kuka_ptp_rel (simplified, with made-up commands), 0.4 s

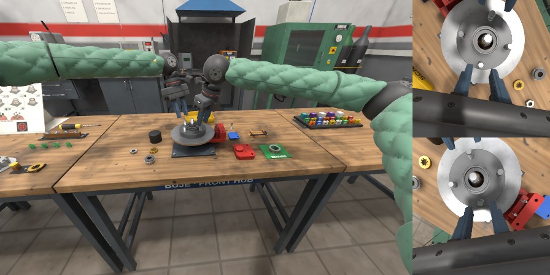R joints 103 40 -86 115 94 -81 31, 712 -51 142, 22 22 -95, 70 -71 -1, 30. L joints 115 29 -108 89 -51 82 99, 795 34 143, -22 -22 -95, -70 71 0, 31. Torso joints 479. Base. Head -6 31. Camera 153 -10 410, 85 -9 -53, -10 -99 0

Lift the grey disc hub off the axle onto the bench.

R: PTP_REL {A1 -0.31, A2 -0.34, A3 -0.43, A4 0.22, A5 -1.06, A6 0.11, A7 0.39}
L: PTP_REL {A1 -0.44, A2 -0.03, A3 -0.15, A4 0.32, A5 -0.36, A6 -0.57, A7 0.14}
